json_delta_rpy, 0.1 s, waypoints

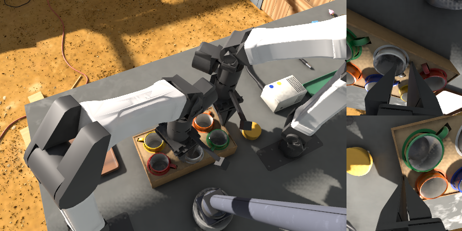R 197 -143 55, -1 10 -100, 2 100 10, 3. L 145 3 56, 10 2 -100, -25 97 0, 24. Camera -108 152 714, 50 -22 -84, -42 -91 -1

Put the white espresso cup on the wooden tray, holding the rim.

{"right": {"position": {"x": -0.4, "y": 0.4, "z": -0.2}, "rotation": {"roll": -0.3, "pitch": -0.3, "yaw": -0.2}, "grip": 0.00}, "left": {"rotation": {"roll": 0.1, "pitch": -0.1, "yaw": -0.1}, "grip": 0.00}}
